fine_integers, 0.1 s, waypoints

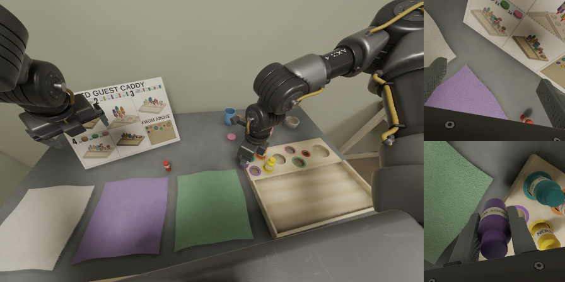R 395 -196 114, 4 4 -100, 69 -72 0, 31. L 482 285 264, 40 28 -87, 57 -82 0, 110. Base. Head -11 49. Camera 127 -15 555, 65 -13 -75, -20 -98 0
39533,-19645,11354,-28994,-11607,-851,3090,48183,28509,26379,-27685,-8710,-7180,11000,0,0,0,-2000,8504

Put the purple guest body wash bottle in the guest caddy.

38997,-22055,11147,-29002,-11562,-838,2419,48205,28489,26383,-27783,-8641,-7003,11000,30,1,6,-1932,8504
